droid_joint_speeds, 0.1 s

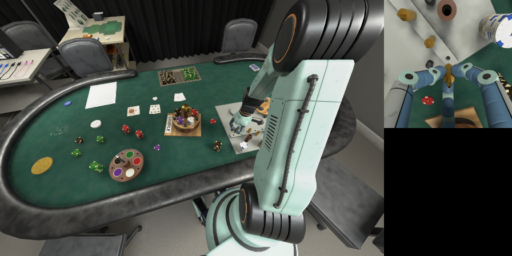R joints 36 23 122 12 28 -146, 303 -242 846, 0 0 -100, -17 99 0, 9, tips 0 -11 145, 12 7 146, -11 6 146. Torso joints 241. Base. Camera 38 179 1477, 51 -25 -83, -44 -90 0

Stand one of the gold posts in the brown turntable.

[0.00, -0.03, 0.02, -0.01, 0.02, 0.00, 0.90, 0.000, 0.012, -0.010, -0.010, 0.000, -0.011, 0.011, -0.009, -0.010, 0.000, 0.000, 0.000, 0.00]
